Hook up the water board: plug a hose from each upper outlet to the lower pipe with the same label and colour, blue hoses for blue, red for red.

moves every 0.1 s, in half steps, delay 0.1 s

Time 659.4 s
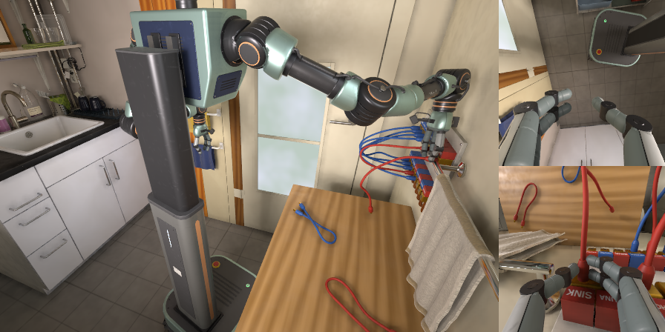C531 R648599431496598480531521593009t500488644i512514646m488515647e577547411 L438648547500600500450500414029t500524646i512477647m488477646e388588486

hold
hold
hold
hold
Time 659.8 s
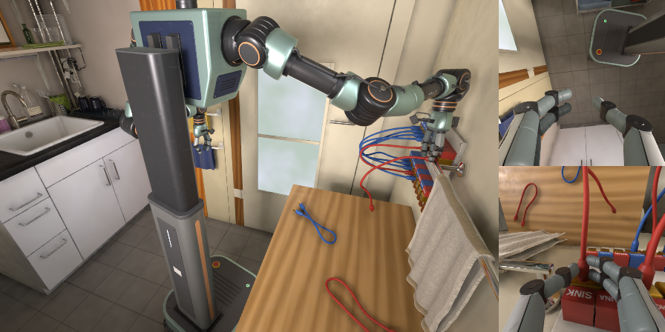C531 R648599431496598480531521593009t500488644i512514646m488515647e577547411 L438648547500600500450500414029t500524646i512477647m488477646e388588486

hold
hold
hold
hold
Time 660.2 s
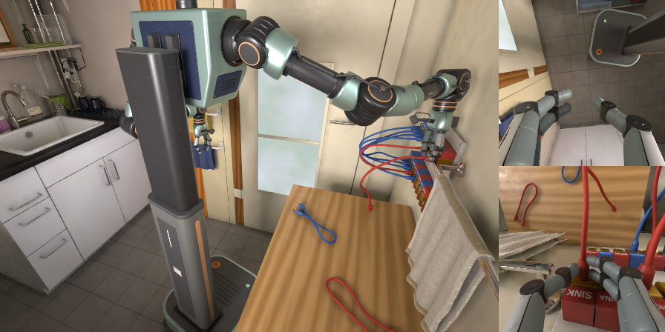C531 R648599431496598480531521593009t500488644i512514646m488515647e577547411 L438648547500600500450500414029t500524646i512477647m488477646e388588486

hold
hold
hold
hold
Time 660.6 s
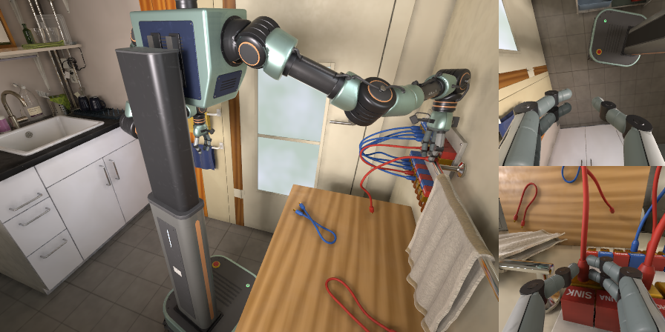C531 R648599431496598480531521593009t500488644i512514646m488515647e577547411 L438648547500600500450500414029t500524646i512477647m488477646e388588486

hold
hold
hold
hold
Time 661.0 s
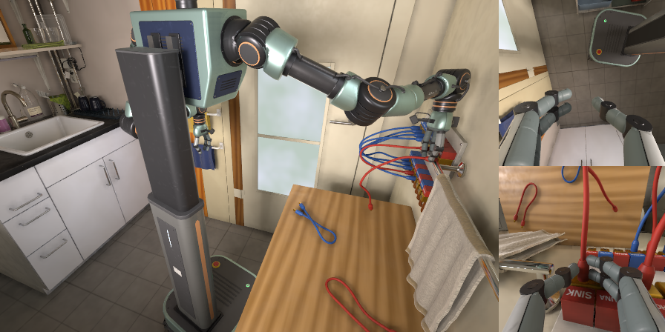C531 R648599431496598480531521593009t500488644i512514646m488515647e577547411 L438648547500600500450500414029t500524646i512477647m488477646e388588486

hold
hold
hold
hold
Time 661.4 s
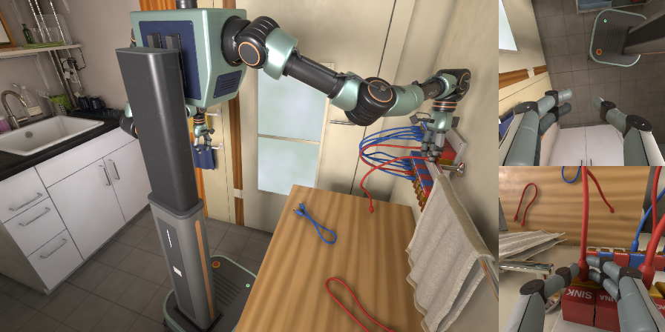C531 R648599431496598480531521593009t500488644i512514646m488515647e577547411 L438648547500600500450500414029t500524646i512477647m488477646e388588486

R496496500t500526484i500477489m500475488
R497496499t500510495i500492496m500490495
R497496499t500491501i500507500m500506500
Rt500485502i500511500m500510500
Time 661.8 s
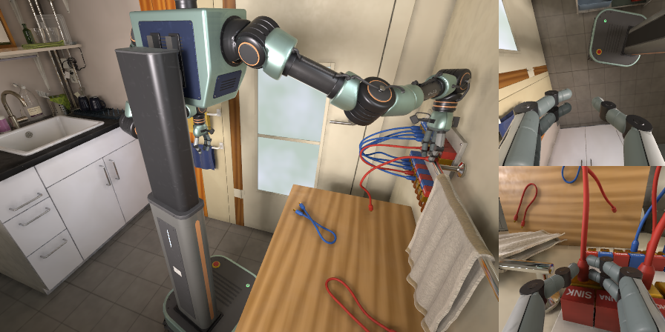C531 R648599431495598480531521593010t500488644i512514646m488515647e577547412 L438648547500600500450500414029t500524646i512477647m488477646e388588486

Rt500483502i500512500m500511500
Rt500489501i500508500m500508500
R497494499t500497500i500503500m500503500
R498490501
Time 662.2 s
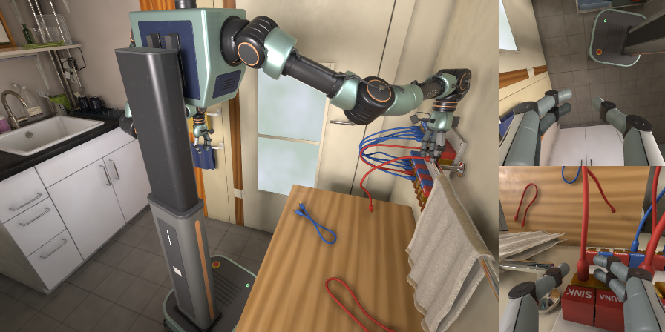C531 R648599431495598480531521593037t500472645i512526646m488526646e577547412 L438648548500600500450500414029t500524646i512477647m488477646e388588486

R498482504
R496474505
R494466506
R494460510502500499500
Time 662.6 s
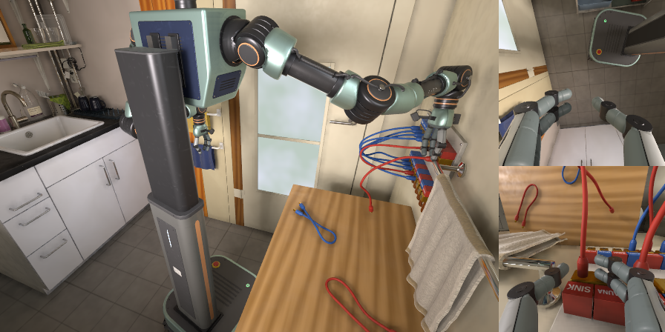C531 R648596432495598480531521593037t500472645i512526646m488526646e578546412 L438648548500600500450500414029t500524646i512477647m488477646e388588486

R491454528511498498500
R487450552525498499500
R474460578542496501500
R459472599553496503500
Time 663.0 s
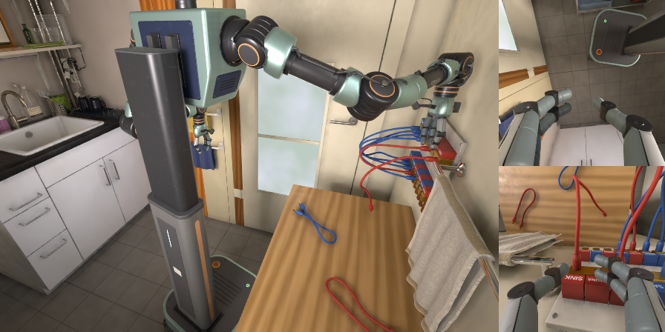C531 R647588438496599488530513594037t500472645i512526646m488526646e579543411 L438648548500600500450500414029t500524646i512477647m488477646e388588486

R443478604556498511500
R434478604552500518500
R429480603546500522500
R422482604545500525500
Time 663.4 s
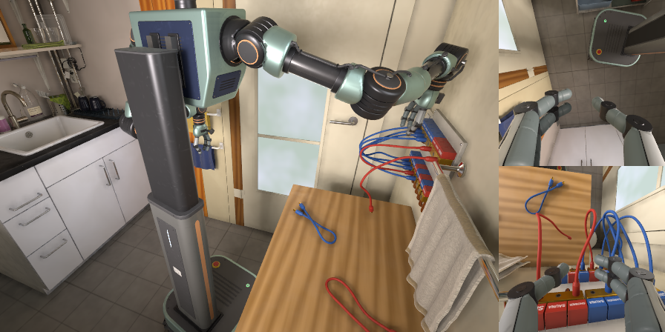C531 R636582462488595528529477593037t500473645i512526646m488526646e577539402 L438648547500600500450500414029t500524646i512477647m488477646e388588486

R422484600544500523500
R423484597546500522500
R419482595548500523500
R418482593549502524500
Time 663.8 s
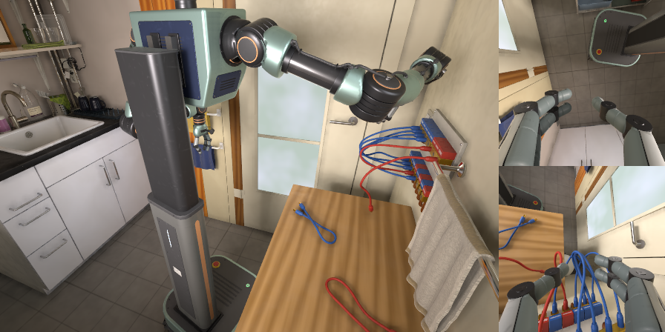C531 R622579481476582551533457584037t500473645i512526646m488526646e576540400 L438648548500600500450500414029t500524646i512477647m488477646e388588486

R422484584546504522500
R430486574541504518500
R442488560534504515500
R458490543525502511500
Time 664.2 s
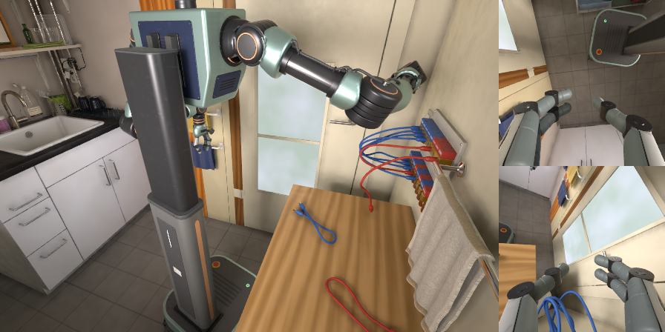C531 R607576499467558574543439567037t500473645i512526646m488526646e573543397 L438648547500600500450500414029t500524646i512477647m488477646e388588486

R475492524516502507500
hold
hold
hold
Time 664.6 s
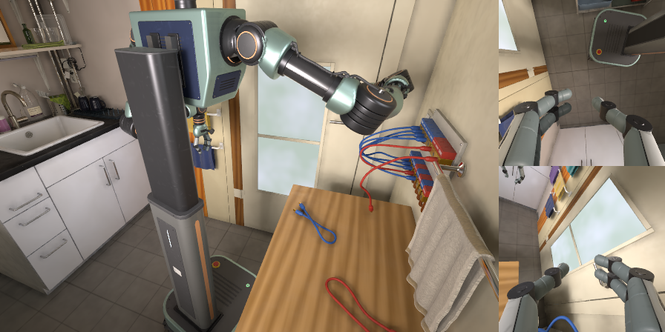C531 R601574506465547581547434558037t500473645i512526646m488526646e571547397 L438648548500600500450500414029t500524646i512477647m488477646e388588486

hold
R496498500
R496498500 B500500496
B500502486
B499504470
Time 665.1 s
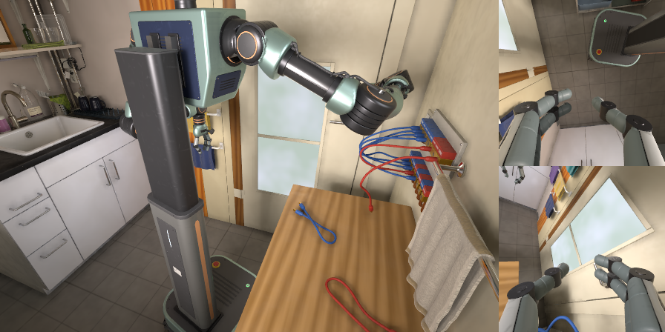C531 R602574505466547582547434558037t500473645i512526646m488526646e570547395 L439648548500600500449500414029t500524646i512477647m488477646e389588487

B499505454
B498506440
B498508433
B498509427
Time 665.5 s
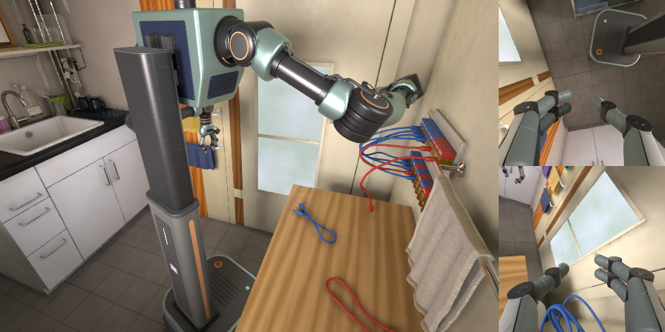C531 R605574484477547585555434551037t500473645i512526646m488526646e557547378 L450648549500600500438500422029t500524646i512477647m488477646e392588497

B498508427
B498508428
B498507436
B499506447
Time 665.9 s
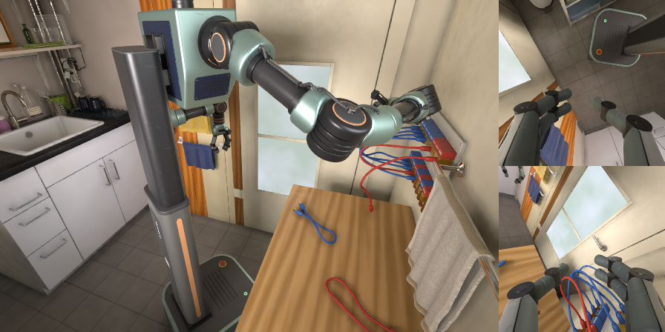C531 R605574456494547588563434540037t500473645i512526646m488526646e541547363 L464648549500600500424500435029t500524646i512477647m488477646e397588506

B499504461
B499503476
hold
hold
